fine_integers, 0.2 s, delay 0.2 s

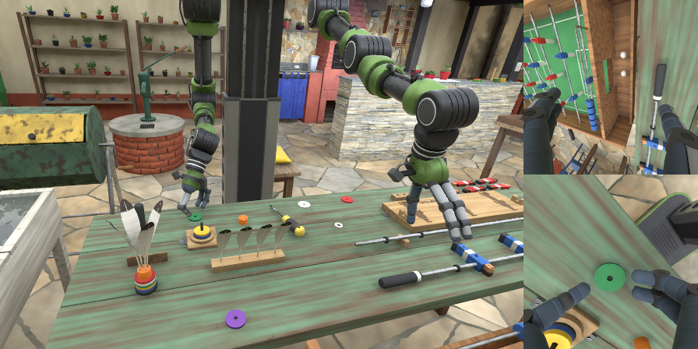R 341 -276 24, 0 0 -100, -80 60 0, 49, tips 0 -33 130, 12 33 131, -12 33 131. L 802 190 237, 41 10 -91, -91 13 -40, 126, tips 0 75 145, 12 -74 147, -12 -74 147. Base. Camera 1215 -296 571, -87 24 -42, 24 97 6
34065,-27631,2364,14086,-28078,55,4871,0,-3324,13000,1152,3256,13139,-1151,3258,13149,80235,18951,23735,-18356,20406,-2921,12610,0,7518,14543,1151,-7407,14654,-1151,-7408,14653,0,0,0

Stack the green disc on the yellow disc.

34238,-27577,924,14071,-28086,55,4902,0,-3346,13006,1152,3191,13159,-1151,3224,13171,80231,18962,23717,-18355,20408,-2914,12610,0,7519,14542,1152,-7410,14652,-1151,-7410,14652,9,9,2
